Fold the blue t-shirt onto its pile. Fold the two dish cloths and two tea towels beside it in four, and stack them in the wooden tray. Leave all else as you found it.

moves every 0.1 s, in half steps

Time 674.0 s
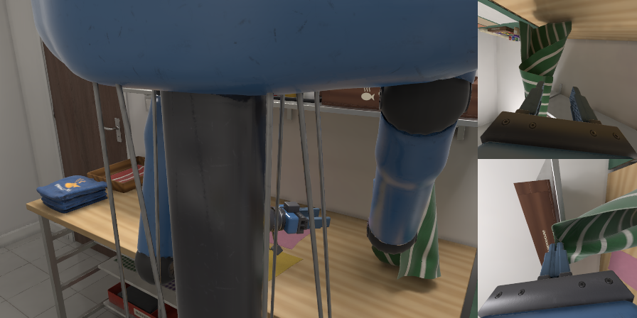C517 R615541504549536579481593469002e579595432 L560623506594512530469500595052e459605423

hold
hold
hold
hold
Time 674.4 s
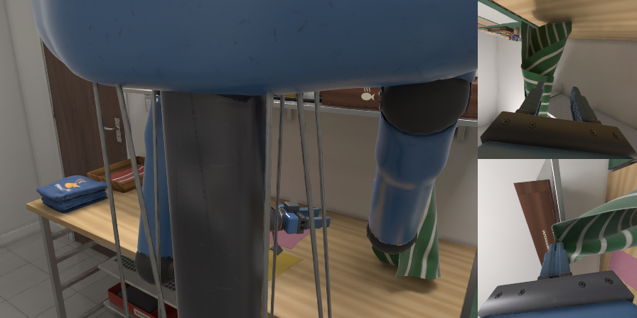C517 R615540504549536579481593469002e579595432 L560623506594512530469500595052e459605423

hold
hold
hold
hold
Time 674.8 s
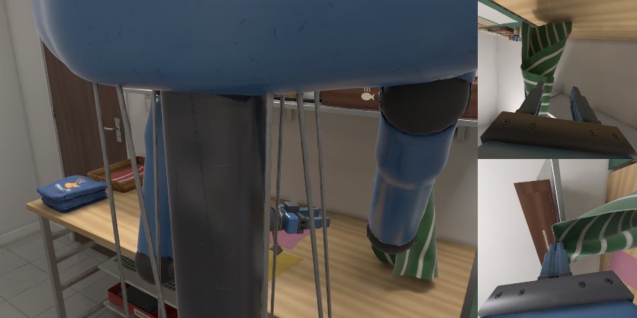C517 R615540504549536579481593469002e579595432 L560623506594512530469500595052e459605423

hold
hold
hold
hold
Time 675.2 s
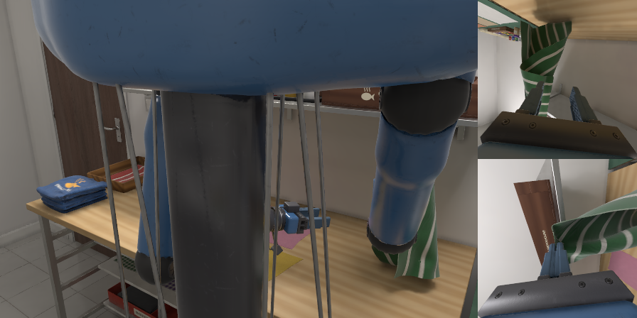C517 R615540504549536579481593469002e579595432 L560623506594512530469500595052e459605423

hold
hold
hold
hold
hold
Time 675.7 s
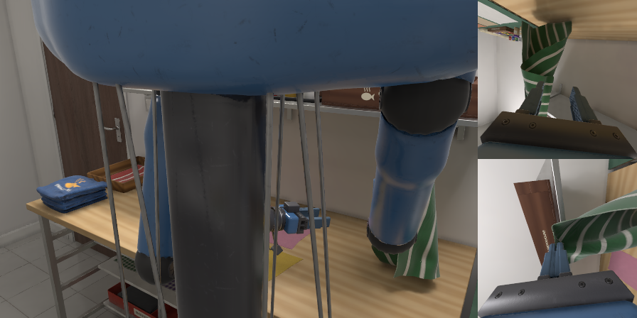C517 R615540504549536579481593469002e579595432 L560623506594512530469500595052e459605423

hold
hold
hold
hold
R499498498500498500500 L500498500
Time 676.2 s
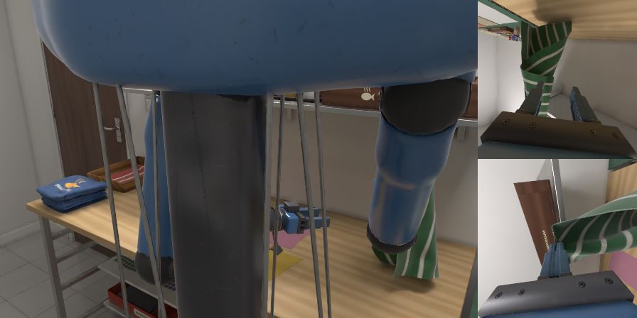C517 R615541504549536579481593469002e579595432 L560623506594512530469500595052e459605423

R499498498500496500500 L502496499499502498500
R499496498500492500500 L504494498499504498500
R498496496501488497500 L504494498499504498500
R497496495501486497500 L504492495499506498500
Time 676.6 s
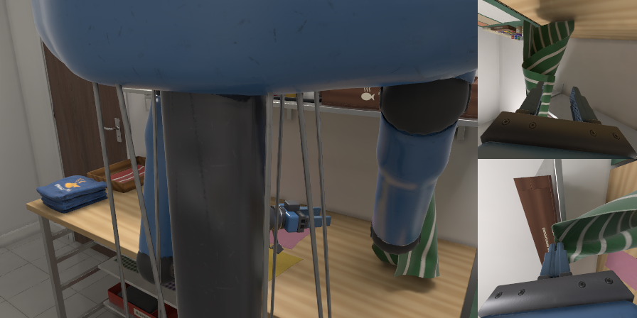C517 R615540504545536582483593468002e580595432 L560622506595511528471501596052e459605424

R497494495499484498500 L504492495499508498500
R497494495499484498500 L505490497501508497500
R497494495499484498500 L505490497502508499500
R497494495501484497500 L507492496500508500500
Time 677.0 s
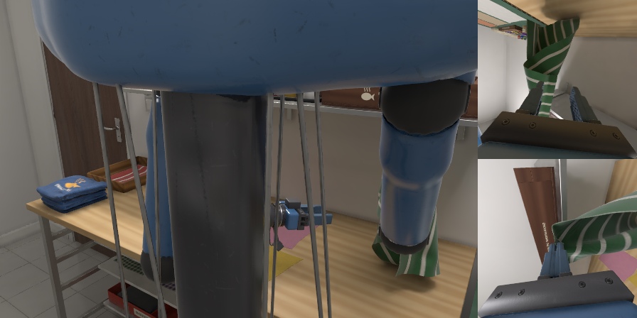C517 R614539502534536587489593466002e584594431 L562620505597510522478501598052e461606425

R497494495500482496500 L507492496499508498500
R497496495498482496500 L505490497499508498500
R497494495498484496500 L504490495499508498500
R497494495500484496500 L504490495499508498500
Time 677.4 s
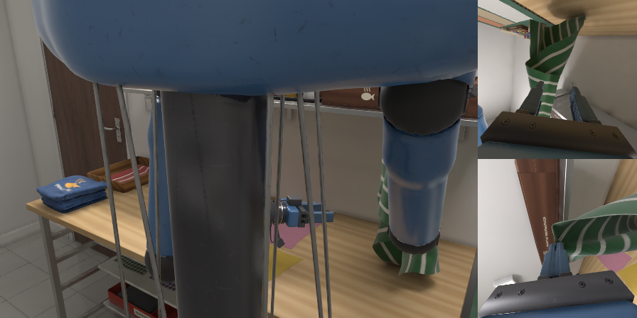C517 R614538501524536590496593464002e589594430 L563618504598509516484502599052e463606427

R497494495500482496500 L505492497499508498500
R497494495498482496500 L507492496499508498500
R497494495498482496500 L507490496500510500500
R497494495500482496500 L505490497500510500500
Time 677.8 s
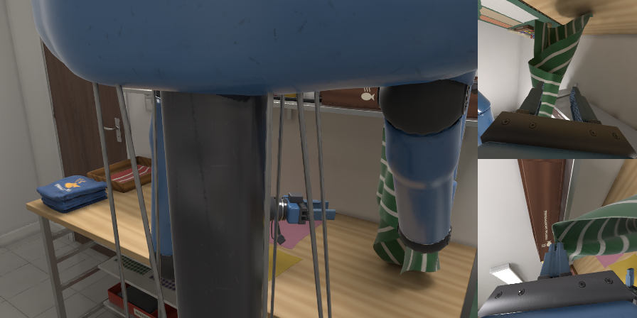C517 R613537500513536592504593463002e594593429 L564616503599508510490502599052e465607430

R497494495500482496500 L504492495501508497500
R497494495498482496500 L506492495501508497500
R496494493498482496500 L507490496500510500500
R497494495498482496500 L505490497500510500500
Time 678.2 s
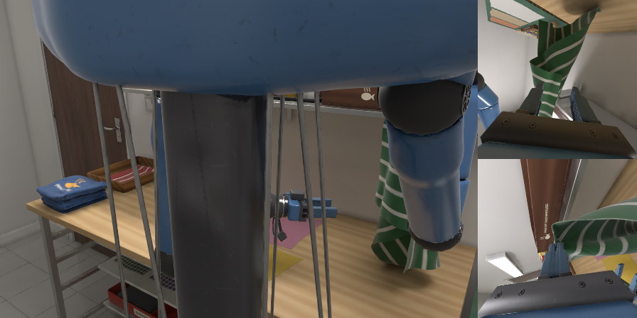C517 R612536499501537593511592463002e599591428 L566614502600507503497502600052e466608432

R497494495499480498500 L505492497500508500500
R499494494499480498500 L505490497500508500500
R499494494498480496500 L504490495502510499500
R497494495499480498500 L504490495502510499500
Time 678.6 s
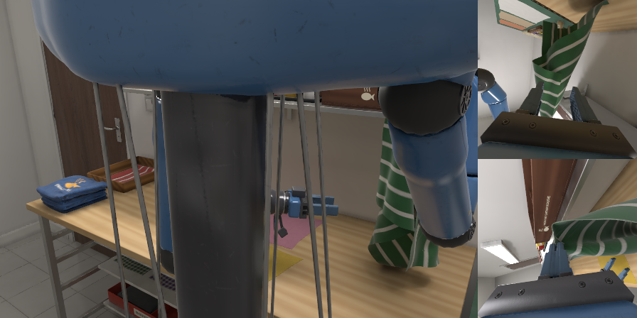C517 R612534498486538591520591465002e604589428 L567612502600507495505501600052e468608435

R497496495499480498500 L507490496499510498500
R497494495500478500500 L507492496499510498500
R497494495498478501500 L505492497500510500500
R497494495498478501500 L505490497502510499500
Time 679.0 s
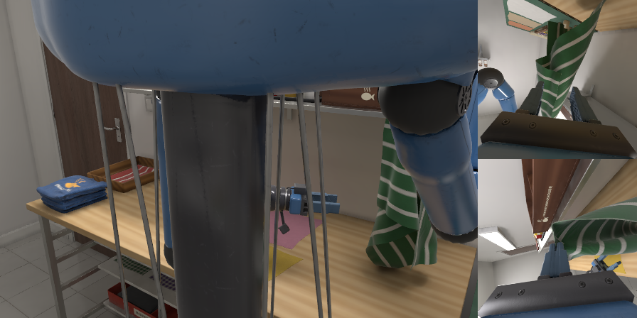C517 R611533497471539587525591467002e608586427 L569610501599506487513502599052e470608439

R497494495499476503500 L504490495502510499500
R497494495499476503500 L504490495500512500500
R497494495500476504500 L507490496500512500500
R497494495499476507500 L507492496501510502500
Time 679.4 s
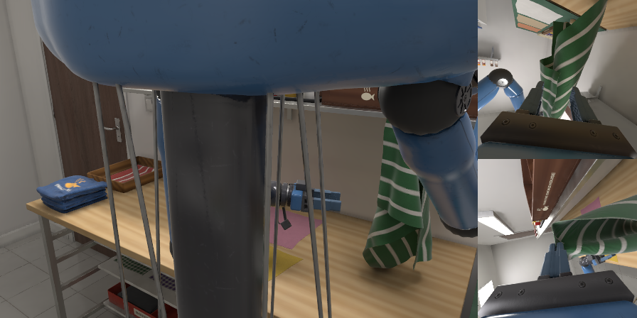C517 R611532495454538580528592472002e613583427 L570608500598506479521501598052e473608443

R497494495499476507500 L504492495503510501500
R497494495500476509500 L504490495502510499500
R497496495500476509500 L505490497500512500500
R497496495500478509500 L505492497500510500500
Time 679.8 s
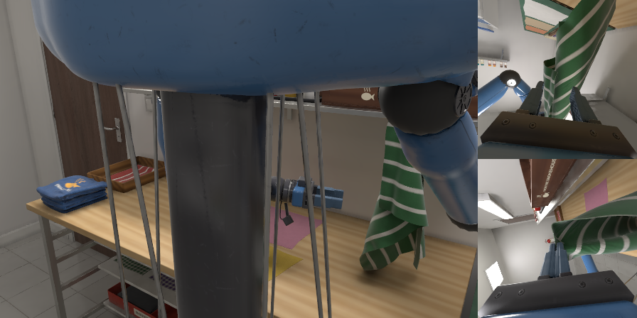C517 R610531494437535570526594476002e616580428 L571606500595507471529500596052e475608447

R498494496500482509500 L504494498500508500500
R498496496502486508500 L503494496500506500500
R498498496501490506500 L502496499500504500500
L501498497
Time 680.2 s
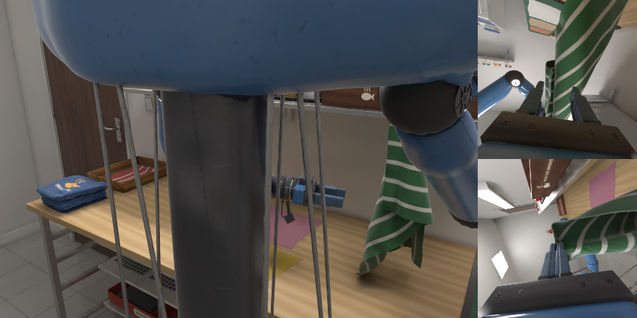C517 R610531494429531563523595479002e617579429 L572606499594507467533500594052e476608449

hold
hold
hold
hold
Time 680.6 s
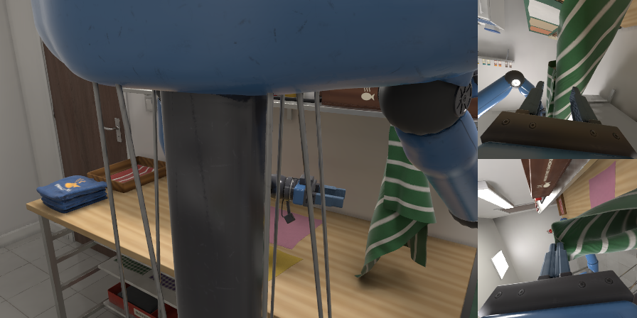C517 R610531494429531563523595479002e617579429 L572606499594507467533500594052e476608449

hold
hold
hold
hold
